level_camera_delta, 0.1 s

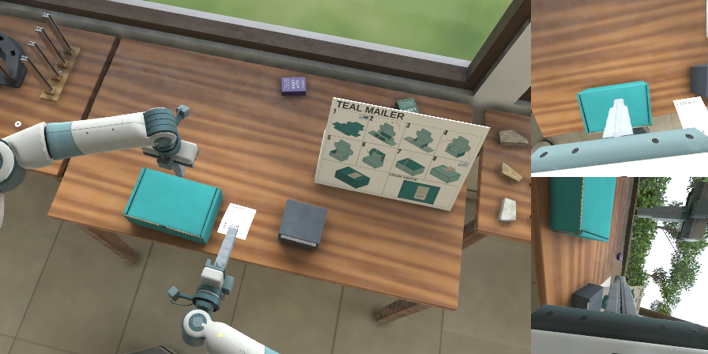R -90 1187 316, 27 27 92, 8 -96 26, 0. L -236 1180 487, 0 100 0, 96 0 -28, 0. Base. Camera 1368, 0 93 37, 100 0 0

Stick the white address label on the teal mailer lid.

R443501527502500499501 L500500500 B500500500
